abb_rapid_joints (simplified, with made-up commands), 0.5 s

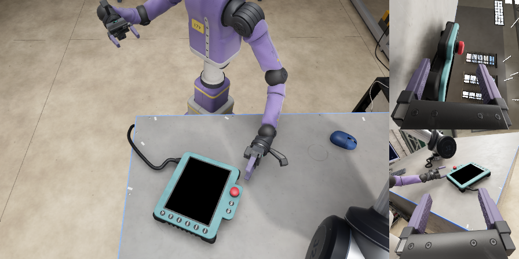R joints 26 42 -1 107 -60 71 -47, 354 -119 333, 20 98 -7, 98 -20 -8, 68. L joints -14 38 15 68 8 20 -61, 344 463 76, 96 26 -12, 14 -3 99, 68. Torso joints 456. Camera 795 635 952, -42 -40 -81, -69 72 0
T_ROB_R: MoveAbsJ [26.0,42.3,-1.0,106.9,-59.7,71.3,-46.6], v10, fine, tool0;
T_ROB_R: g_MoveTo 68.0;
T_ROB_L: MoveAbsJ [-13.6,37.7,14.6,68.4,7.7,19.7,-60.6], v10, fine, tool0;
T_ROB_L: g_MoveTo 68.0;
Set_torso [456.0];

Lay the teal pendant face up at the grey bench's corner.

T_ROB_R: MoveAbsJ [25.9,42.3,-1.0,107.1,-59.6,71.3,-46.6], v10, fine, tool0;
T_ROB_L: MoveAbsJ [-4.8,34.0,12.3,51.8,5.7,35.2,-63.5], v150, fine, tool0;
